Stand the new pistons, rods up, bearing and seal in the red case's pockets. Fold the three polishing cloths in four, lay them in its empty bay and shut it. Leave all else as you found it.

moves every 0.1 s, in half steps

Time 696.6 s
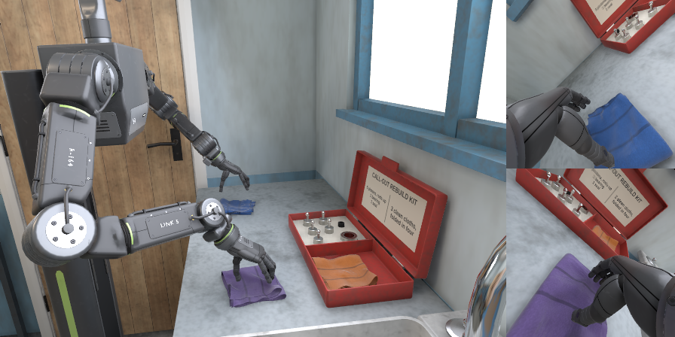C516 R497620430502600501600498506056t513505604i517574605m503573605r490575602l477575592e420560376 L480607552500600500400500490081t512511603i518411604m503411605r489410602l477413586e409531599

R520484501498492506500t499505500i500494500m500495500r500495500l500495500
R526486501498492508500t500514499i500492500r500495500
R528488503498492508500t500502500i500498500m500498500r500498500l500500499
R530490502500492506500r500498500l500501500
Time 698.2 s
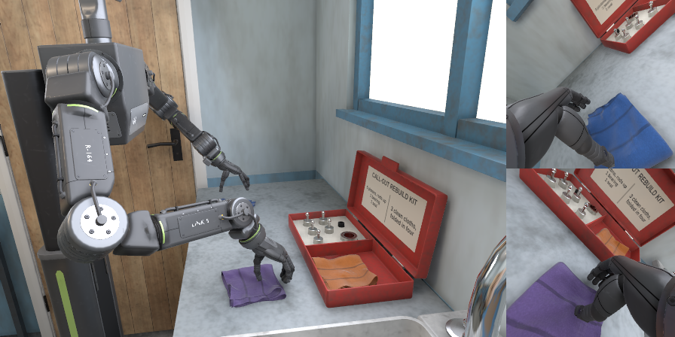C516 R508621430492600499598508518046t512510604i517569605m503569605r490569602l477571592e433560378 L480607552500600500400500490081t512511603i518411604m503411605r489410602l477413586e409530599

R498500498
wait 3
R498498500 L498498500
Re506504494 L498496500e502502504
Re507512490 Le502506506
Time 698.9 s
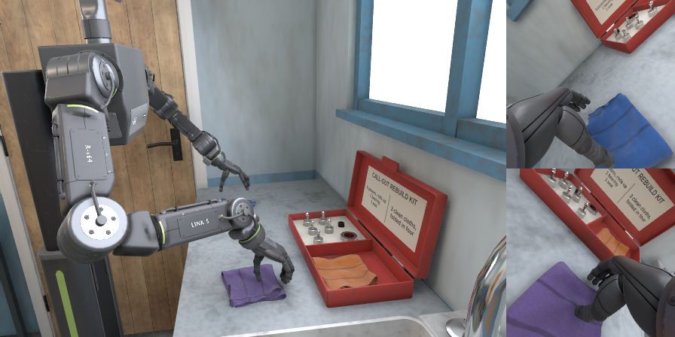C516 R508622430492600499598508518046t512510604i517569605m503569605r490569602l477571592e433560378 L480607552500600500400500490081t512511603i518411604m503411605r489410602l477413586e409530599

Re507520488 Le500512508
R500496498e505526488 Le500516508
R500498498e505528488 Le500516508
Re505526490 L498500500e500516508
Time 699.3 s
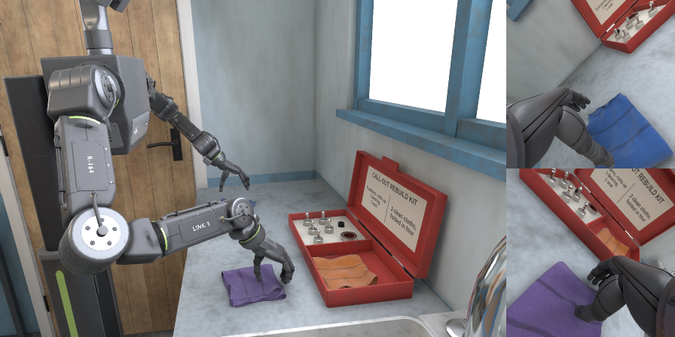C516 R508621430492600499598508518046t512510604i517569605m503569605r490569602l477571592e433564375 L480607552500600500400500490081t512511603i518411604m503411605r489410602l477413586e409533601

Le502510506
hold
hold
hold
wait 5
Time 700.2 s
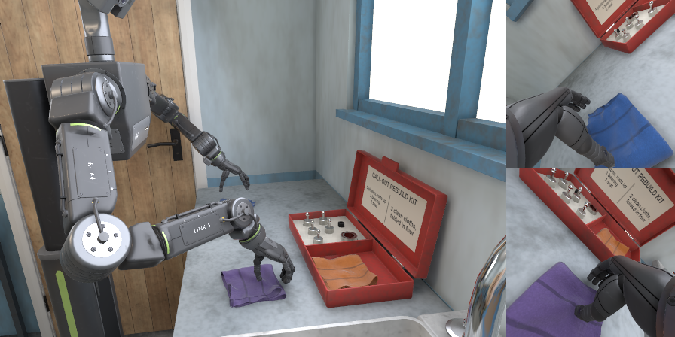C516 R508621430492600499598508518046t512510604i517569605m503569605r490569602l477571592e434566374 L480607552500600500400500490081t512511603i518411604m503411605r489410602l477413586e409534602

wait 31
R498502500
R498504500
R498506502500500502500
R498508502
